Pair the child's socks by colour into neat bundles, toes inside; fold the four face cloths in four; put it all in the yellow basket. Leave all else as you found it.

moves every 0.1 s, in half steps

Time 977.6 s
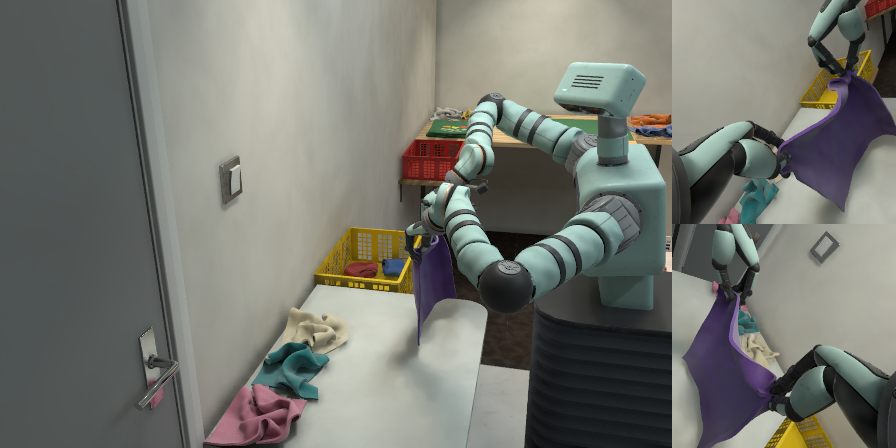C521 R558656634491600499401491492000t510525604i517536603m506539606e610596705 L544659592506599514574505433000t518448597i518432608m503462603e570631498

hold
hold
hold
hold
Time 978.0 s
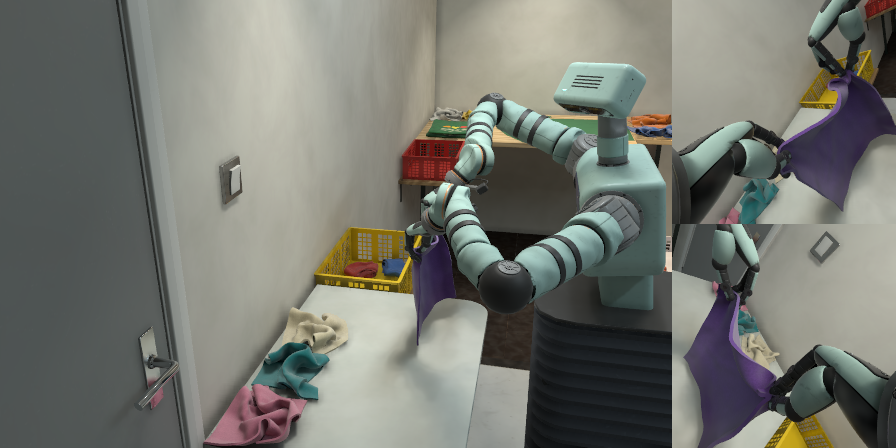C521 R558656634491600499401491492000t510525604i517536603m506539606e610596705 L544659592506599514574505433000t518448597i518432608m503462603e570631498

hold
hold
Li500499499
Li500511499
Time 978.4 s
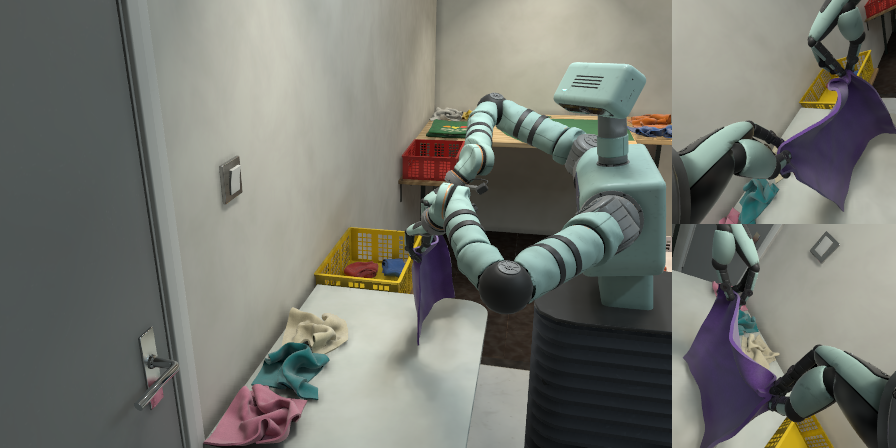C521 R558656634491600499401491492000t510525604i517536603m506539606e610596705 L544659592506599514574505433000t518448597i518432607m503462603e570631498

Li501510500
hold
Li500509500
Li500510499
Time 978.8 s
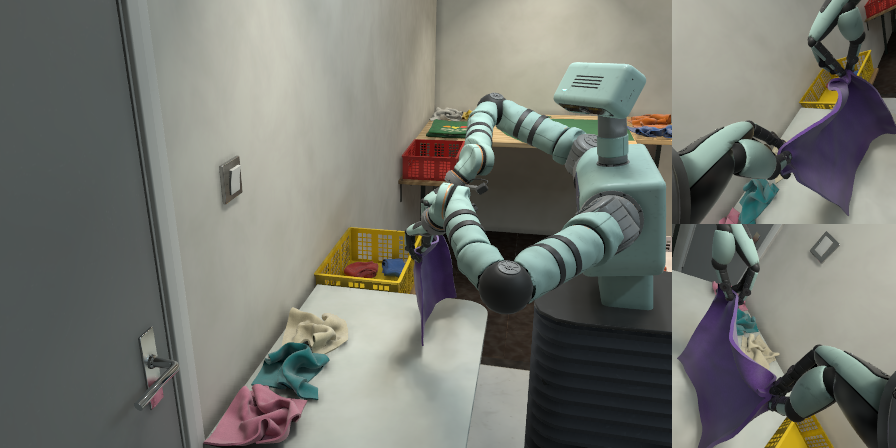C521 R558656634491600499401491492000t510525604i517536603m506539606e610596705 L544659592506599514574505433000t518449598i519436608m504463602e570631498

Li499511499
hold
hold
Li500511498
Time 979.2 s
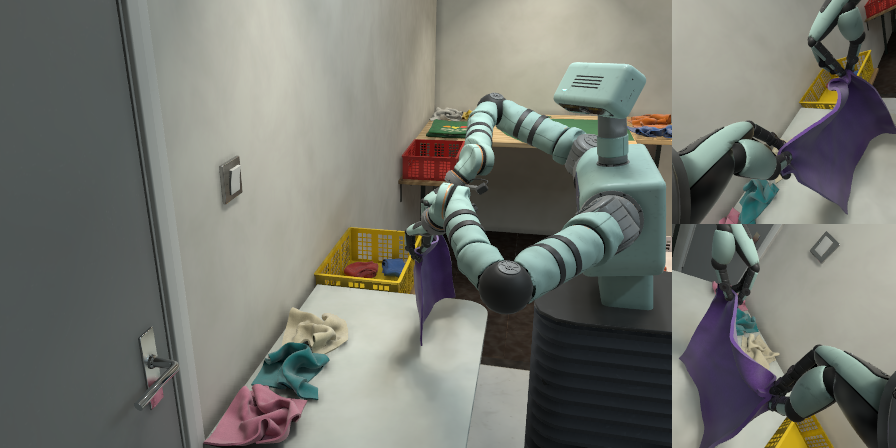C521 R558656634491600499401491492000t510525604i517536603m506539606e610596705 L544659592506599514574505433000t518449598i519437608m504463602e570631498

hold
hold
hold
Li499510499
